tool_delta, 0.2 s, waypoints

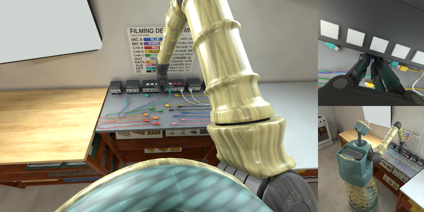R 23 653 726, 0 100 -1, 100 0 5, 11. Base. Head -24 49. Camera 702, 0 75 66, 100 0 0

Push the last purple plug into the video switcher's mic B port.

R499499500500500500515 B500500500
